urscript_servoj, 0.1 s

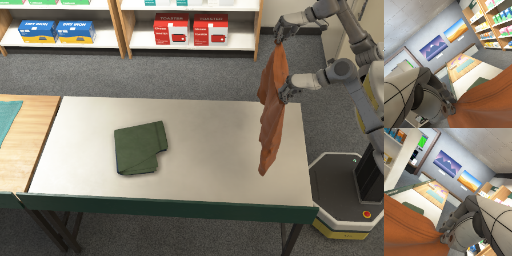R joints 133 58 -73 85 -96 89 -123, 579 -69 584, 34 0 -94, 94 0 34, 0, tips 17 42 134, 26 55 136, 4 54 135, -11 51 131. L joints 129 83 -76 113 88 -83 60, 579 263 585, 34 0 -94, -94 0 -34, 0, tips 17 -44 134, 26 -58 137, 5 -60 136, -11 -51 132. Torso joints 623. Base. Camera 823 1271 1693, 7 -60 -79, -100 -7 -4
servoj([2.3138, 1.0134, -1.2677, 1.4915, -1.6671, 1.5619, -2.1418]) # right
rq_move(255) # right
set_thumb([0.017, 0.042, 0.134]) # right
set_index([0.026, 0.055, 0.136]) # right
set_middle([0.004, 0.054, 0.135]) # right
set_ring([-0.011, 0.051, 0.131]) # right
servoj([2.2564, 1.4524, -1.3341, 1.9756, 1.5302, -1.4430, 1.0485]) # left
rq_move(255) # left
set_thumb([0.017, -0.044, 0.134]) # left
set_index([0.026, -0.058, 0.137]) # left
set_middle([0.005, -0.060, 0.136]) # left
set_ring([-0.011, -0.051, 0.132]) # left
set_torso([0.623])
set_base([0.000, 0.000, 0.0000])

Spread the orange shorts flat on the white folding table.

servoj([2.3158, 1.0138, -1.2670, 1.4922, -1.6667, 1.5632, -2.1410]) # right
set_thumb([0.024, 0.087, 0.108]) # right
set_index([0.018, 0.027, 0.121]) # right
set_middle([0.006, 0.042, 0.128]) # right
set_ring([-0.011, 0.052, 0.131]) # right
servoj([2.2580, 1.4538, -1.3332, 1.9766, 1.5305, -1.4441, 1.0493]) # left
set_thumb([0.023, -0.087, 0.108]) # left
set_index([0.019, -0.031, 0.122]) # left
set_middle([0.005, -0.045, 0.128]) # left
set_ring([-0.011, -0.052, 0.131]) # left
set_base([-0.043, 0.000, -0.0013])
